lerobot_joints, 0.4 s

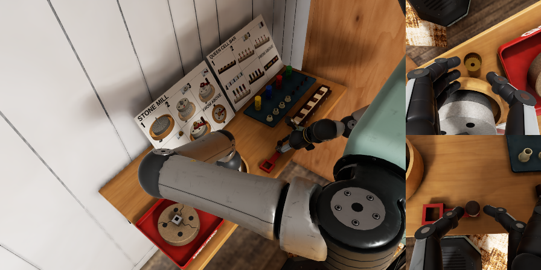R joints -6 52 -51 118 22 -52 138, 434 -240 64, 65 -1 -76, 1 -100 1, 30, tips 0 -24 145, 23 100 131, 0 24 146, -23 99 133. L joints 83 17 -123 97 -56 -11 47, 440 81 71, 0 0 -100, 54 84 0, 41, tips 0 30 145, 23 -29 146, 0 -29 147, -23 -29 147. Torso joints 905. Base. Camera 72 479 1038, 50 -44 -74, -75 -65 -13
{"right_j1.pos": -6.0, "right_j2.pos": 51.7, "right_j3.pos": -51.1, "right_j4.pos": 118.1, "right_j5.pos": 21.9, "right_j6.pos": -52.4, "right_j7.pos": 138.1, "right_grip.pos": 24, "right_thumb_x.pos": 0.0, "right_thumb_y.pos": -24.1, "right_thumb_z.pos": 144.9, "right_index_x.pos": 23.0, "right_index_y.pos": 100.2, "right_index_z.pos": 131.4, "right_middle_x.pos": 0.0, "right_middle_y.pos": 23.7, "right_middle_z.pos": 146.2, "right_ring_x.pos": -23.0, "right_ring_y.pos": 98.6, "right_ring_z.pos": 132.6, "left_j1.pos": 83.2, "left_j2.pos": 16.9, "left_j3.pos": -123.2, "left_j4.pos": 97.4, "left_j5.pos": -55.8, "left_j6.pos": -11.0, "left_j7.pos": 46.7, "left_grip.pos": 33, "left_thumb_x.pos": 0.0, "left_thumb_y.pos": 30.1, "left_thumb_z.pos": 144.9, "left_index_x.pos": 23.0, "left_index_y.pos": -28.6, "left_index_z.pos": 146.3, "left_middle_x.pos": 0.0, "left_middle_y.pos": -28.7, "left_middle_z.pos": 146.8, "left_ring_x.pos": -23.0, "left_ring_y.pos": -28.5, "left_ring_z.pos": 146.5, "t1.pos": 904.8, "forward.pos": 0.0, "left.pos": 0.0, "turn_left.pos": 0.0}

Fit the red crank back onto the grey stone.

{"right_j1.pos": -6.1, "right_j2.pos": 51.7, "right_j3.pos": -51.1, "right_j4.pos": 118.1, "right_j5.pos": 21.8, "right_j6.pos": -52.4, "right_j7.pos": 138.2, "right_grip.pos": 14, "right_thumb_x.pos": 0.0, "right_thumb_y.pos": -16.5, "right_thumb_z.pos": 144.9, "right_index_x.pos": 23.0, "right_index_y.pos": 102.7, "right_index_z.pos": 129.0, "right_middle_x.pos": 0.0, "right_middle_y.pos": 17.5, "right_middle_z.pos": 146.2, "right_ring_x.pos": -23.0, "right_ring_y.pos": 102.5, "right_ring_z.pos": 129.0, "left_j1.pos": 83.2, "left_j2.pos": 16.9, "left_j3.pos": -123.2, "left_j4.pos": 97.4, "left_j5.pos": -55.8, "left_j6.pos": -11.0, "left_j7.pos": 46.7, "left_grip.pos": 33, "left_thumb_x.pos": 0.0, "left_thumb_y.pos": 30.8, "left_thumb_z.pos": 145.1, "left_index_x.pos": 23.0, "left_index_y.pos": -28.7, "left_index_z.pos": 146.7, "left_middle_x.pos": 0.0, "left_middle_y.pos": -28.7, "left_middle_z.pos": 147.0, "left_ring_x.pos": -23.0, "left_ring_y.pos": -29.3, "left_ring_z.pos": 146.7, "t1.pos": 904.8, "forward.pos": 0.0, "left.pos": -0.1, "turn_left.pos": 0.0}
